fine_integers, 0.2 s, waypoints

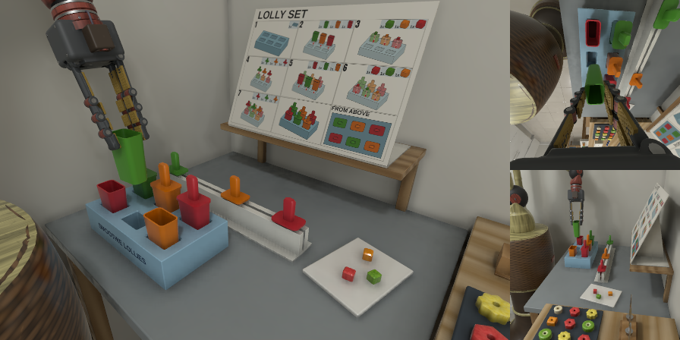R 355 32 232, 2 -36 -93, 100 1 2, 36. Camera 74 -431 394, 75 51 -42, 57 -82 1
35544,3175,23204,20136,20178,-3542,3551

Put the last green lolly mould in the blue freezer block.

35192,3633,18251,21014,19497,-3757,3367
